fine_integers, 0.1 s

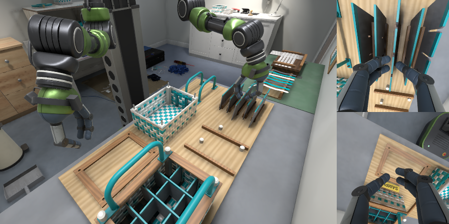R 402 -550 963, 0 0 -100, -49 87 0, 12, tips 0 -15 145, 12 14 147, -12 14 147. L 637 8 889, -9 0 -100, 100 0 -9, 11, tips 0 15 145, 12 -14 146, -12 -14 146. Base. Camera 758 -616 1273, -50 59 -64, 77 63 -3
40249,-54970,96281,7943,-30365,-30,1189,0,-1489,14548,1151,1409,14701,-1152,1409,14701,63711,818,88892,-21832,-21730,1015,1113,0,1472,14519,1152,-1351,14649,-1151,-1351,14649,0,0,0

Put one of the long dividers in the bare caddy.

40245,-54970,96269,7942,-30367,-31,1209,0,-1597,14530,1152,1396,14705,-1151,1397,14705,63704,826,88890,-21831,-21729,1013,479,0,1122,14519,1152,-901,14649,-1151,-901,14649,12,1,2
